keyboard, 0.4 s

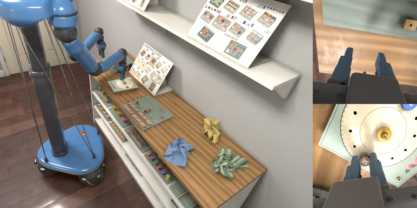R -188 1005 1607, 0 100 0, -30 0 -96, 20. L -409 957 1889, 4 100 6, 55 3 -83, 44. Base. Camera 1862, 6 61 79, 100 -10 0

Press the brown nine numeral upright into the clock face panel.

R> d1 f12 w1 e1 x20
